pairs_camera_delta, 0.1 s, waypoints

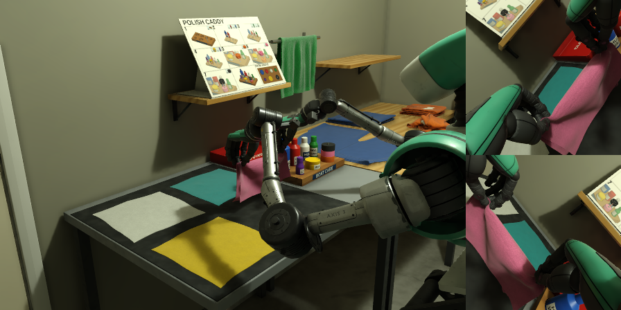R 158 -21 1395, -16 87 47, -91 -31 28, 0, tips 15 43 125, 21 49 125, 6 51 127, -12 47 122, -28 49 109. L 31 23 1272, -16 87 47, 38 49 -78, 0, tips 16 -46 121, 20 -58 126, 4 -56 124, -12 -52 122, -28 -54 110. Base. Camera 1365, -3 -95 -30

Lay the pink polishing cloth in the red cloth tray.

R: position x=-10 y=-25 z=-1 rotation rx=+1.6 ry=-1.3 rz=+1.3 thumb thumb_x=+4 thumb_y=+32 thumb_z=-15 index index_x=-2 index_y=-18 index_z=-8 middle middle_x=-1 middle_y=-12 middle_z=-6 ring ring_x=+0 ring_y=+1 ring_z=+0 little little_x=+0 little_y=+1 little_z=+0 | L: position x=-8 y=-25 z=-2 rotation rx=+1.6 ry=-0.8 rz=+1.5 thumb thumb_x=+3 thumb_y=-18 thumb_z=-9 index index_x=+0 index_y=+15 index_z=-6 middle middle_x=+0 middle_y=+5 middle_z=-2 little little_x=+0 little_y=+0 little_z=+0 | base forward=-1 left=+1 turn_left=+0.0
